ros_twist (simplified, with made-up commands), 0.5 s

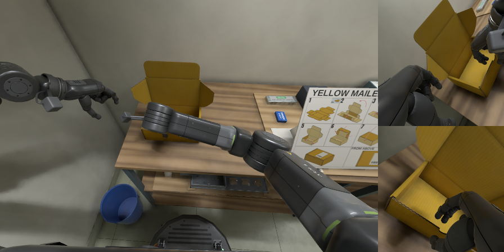R 449 104 900, 0 0 -100, 100 -4 0, 30, tips 15 24 124, 24 70 126, 6 70 126, -10 40 66, -21 39 59. L 446 294 1023, 13 -10 -99, -79 60 -16, 39, tips 15 -9 125, 15 -84 126, 6 -43 74, -10 -40 66, -21 -39 60. Base. Head 2 50. Camera 79 5 1403, 62 2 -79, 3 -100 0

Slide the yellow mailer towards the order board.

right_twist: {linear: {x: 0.001, y: 0.000, z: -0.034}, angular: {x: 0.00, y: 0.00, z: 0.00}}
right_gripper: {position: 0.027}
right_thumb: {thumb_x: 0.000, thumb_y: 0.002, thumb_z: 0.002}
right_index: {index_x: 0.000, index_y: -0.008, index_z: 0.000}
right_middle: {middle_x: 0.000, middle_y: -0.006, middle_z: 0.000}
right_ring: {ring_x: 0.000, ring_y: 0.000, ring_z: 0.000}
right_little: {little_x: 0.000, little_y: 0.000, little_z: 0.000}
left_twist: {linear: {x: 0.000, y: 0.000, z: 0.000}, angular: {x: 0.00, y: 0.00, z: 0.00}}
left_gripper: {position: 0.040}
left_thumb: {thumb_x: 0.000, thumb_y: 0.000, thumb_z: 0.000}
left_index: {index_x: 0.000, index_y: 0.000, index_z: 0.000}
left_middle: {middle_x: 0.000, middle_y: 0.000, middle_z: 0.000}
left_ring: {ring_x: 0.000, ring_y: 0.000, ring_z: 0.000}
left_little: {little_x: 0.000, little_y: 0.000, little_z: 0.000}
cmd_vel: {linear: {x: 0.000, y: 0.000}, angular: {z: 0.000}}
head: {pan: 0.00, tilt: 0.00}
